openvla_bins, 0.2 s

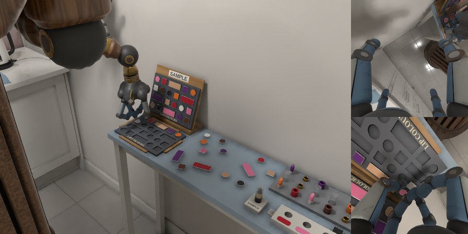R -160 -2 1301, 7 81 58, -74 -35 58, 26, tips 0 -22 179, 34 0 132, 0 23 178, 17 0 149. L -385 -356 1329, 0 86 51, 89 24 -40, 195, tips 0 110 179, 110 0 179, 0 -110 179, -110 0 179. Base. Camera 709, 0 -86 -52

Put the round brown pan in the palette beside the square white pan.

143 123 116 129 135 130 33 128 128 128 128 128 128 128 128 128 128 128 128 128 128 128 128 128 128 255 128 128 128 128 128 128 128 128 128 128 128 128 128 128 128
